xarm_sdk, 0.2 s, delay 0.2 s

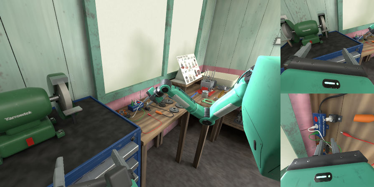R 648 -285 102, 64 -9 -76, -76 2 -64, 26. L 512 347 283, 86 -51 -7, -50 -79 -34, 110. Base. Camera 320 482 539, 41 -82 -40, -89 -45 1
right.set_servo_cartesian([647.7, -285.3, 102.1, -139.8, -3.0, -94.1])
right.set_gripper_position(198)
left.set_servo_cartesian([512.1, 347.1, 282.5, -101.8, -69.6, -109.8])
left.set_gripper_position(850)
base.move(0.0, 0.0, 0.0)

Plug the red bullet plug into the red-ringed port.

right.set_servo_cartesian([635.9, -283.5, 96.4, -143.7, -15.3, -81.7])
left.set_servo_cartesian([512.3, 347.0, 282.4, -101.7, -69.6, -109.9])
base.move(0.0, 0.1, 0.0)
